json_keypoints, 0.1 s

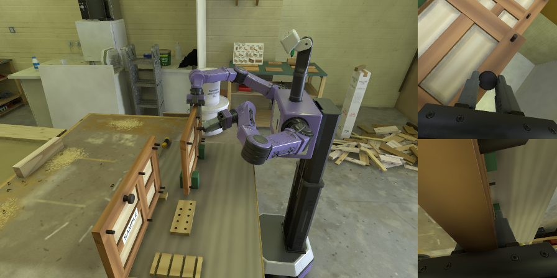R 554 11 284, 0 38 -93, -100 1 0, 28. L 475 200 326, 87 42 -26, 3 49 87, 30. Base. Camera 363 1205 866, 8 -86 -51, -100 -10 0
{"right": {"points": [553.6, -34.5, 394.8, 578.2, 10.4, 283.6, 529.8, 10.7, 283.5]}, "left": {"points": [370.4, 150.2, 357.5, 475.5, 212.7, 348.2, 474.2, 188.3, 304.4]}, "base": [0.0, 0.0, 0.000]}

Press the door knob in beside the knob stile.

{"right": {"points": [557.2, -34.2, 382.0, 575.8, 12.5, 271.3, 537.5, 12.5, 271.5]}, "left": {"points": [388.0, 144.4, 350.4, 492.2, 205.8, 337.3, 491.8, 185.7, 302.3]}}
